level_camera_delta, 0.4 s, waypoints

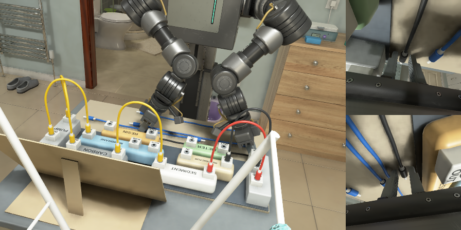R -59 623 877, -44 90 3, -21 -7 -97, 24. L 322 624 793, 50 86 -12, 22 0 98, 24. Base. Camera 648, 5 53 85, 100 -9 0

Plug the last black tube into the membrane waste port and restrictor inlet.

R500500500500500500479 L500499500500500500478
